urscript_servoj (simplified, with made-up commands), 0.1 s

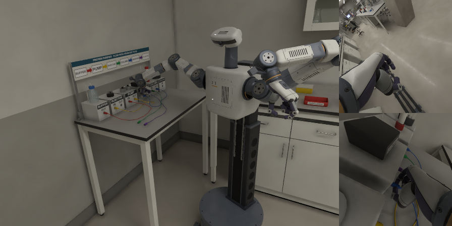R joints 46 109 -80 72 -106 76 -46, 141 -857 958, 9 -21 -97, -92 -39 0, 0, tips 18 37 105, 19 58 107, 6 44 63, -10 43 56, -22 42 51. L joints 27 129 -3 134 -79 100 -58, 303 439 1193, 9 -1 -100, 0 -100 1, 13, tips 17 -27 107, 18 -67 108, 7 -44 74, -10 -40 66, -21 -39 60. Torso joints 703. Base. Camera 1082 827 1546, -54 -76 -37, -80 60 -6
right: servoj([0.8089, 1.9036, -1.3909, 1.2516, -1.8421, 1.3287, -0.8087])
right: rq_move(255)
right: set_thumb([0.018, 0.037, 0.105])
right: set_index([0.019, 0.058, 0.107])
right: set_middle([0.006, 0.044, 0.063])
right: set_ring([-0.010, 0.043, 0.056])
right: set_little([-0.022, 0.042, 0.051])
left: servoj([0.4701, 2.2578, -0.0544, 2.3440, -1.3864, 1.7432, -1.0184])
left: rq_move(220)
left: set_thumb([0.017, -0.027, 0.107])
left: set_index([0.018, -0.067, 0.108])
left: set_middle([0.007, -0.044, 0.074])
left: set_ring([-0.010, -0.040, 0.066])
left: set_little([-0.021, -0.039, 0.060])
set_torso([0.703])
set_base([0.000, 0.000, 0.0000])

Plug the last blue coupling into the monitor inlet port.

right: servoj([0.8043, 1.8583, -1.3639, 1.1765, -1.8356, 1.3698, -0.8068])
right: set_thumb([0.021, 0.062, 0.086])
right: set_index([0.026, 0.031, 0.084])
right: set_middle([0.006, 0.045, 0.063])
right: set_ring([-0.010, 0.044, 0.056])
left: servoj([0.4607, 2.2607, -0.0446, 2.3438, -1.3824, 1.7431, -1.0136])
left: rq_move(219)
left: set_thumb([0.017, -0.026, 0.107])
